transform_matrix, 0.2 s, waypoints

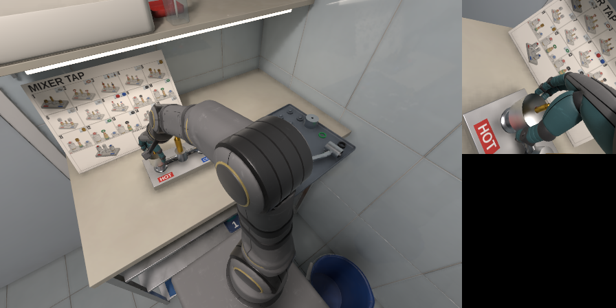R 484 75 93, 0 0 -100, 94 33 0, 61, tips 13 2 104, 20 76 105, 6 76 106. Base. Head -34 50. Camera 3 115 591, 53 -36 -76, -56 -83 0
matrix: -0.335 0.942 -0.002 0.484 0.942 0.335 -0.004 0.075 -0.003 -0.003 -1.000 0.093; gripper: 0.061; thumb: 0.013 0.002 0.104; index: 0.020 0.076 0.105; middle: 0.006 0.076 0.106
base: 0.000 0.000 0.000
head: -0.600 0.871

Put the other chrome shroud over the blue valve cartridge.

matrix: -0.335 0.942 -0.002 0.481 0.942 0.335 -0.004 0.061 -0.003 -0.003 -1.000 0.131; index: 0.021 0.076 0.105; middle: 0.006 0.077 0.106
head: -0.602 0.872
